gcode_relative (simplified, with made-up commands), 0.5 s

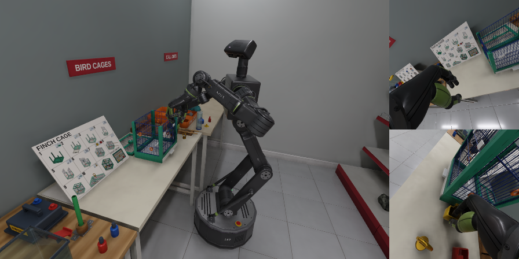R 441 -65 39, -1 -2 -100, 49 87 -2, 0, tips 15 42 124, 17 55 125, 6 45 63, -10 43 56, -22 41 51. L 374 409 355, -1 1 -100, -100 0 1, 23, tips 15 -28 124, 23 -65 126, 6 -66 125, -10 -40 66, -21 -38 59. Base. Camera 285 1256 691, 1 -91 -41, -100 -3 5

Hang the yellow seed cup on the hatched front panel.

T1 G91 G1 X5.6 Y-2.1 Z-1.9 A0.2 B0.1 C17.6 S0.0
